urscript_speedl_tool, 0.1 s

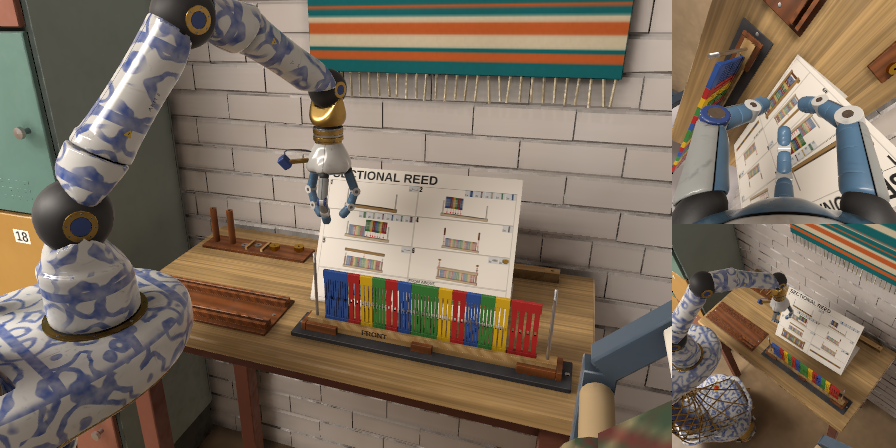R -27 452 1112, -2 100 -5, 24 5 97, 38, tips 0 -27 146, 23 13 146, -24 14 146. Base. Camera 664, -1 39 92, 100 3 0

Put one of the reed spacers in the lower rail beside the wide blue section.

speedl(in_tool([0.000, 0.000, 0.000, 0.00, 0.00, 0.00]), a=5)
rq_move(186)
set_thumb([0.000, 0.000, 0.000])
set_index([0.000, 0.000, 0.000])
set_middle([0.000, 0.000, 0.000])
set_base([0.011, 0.133, 0.00])
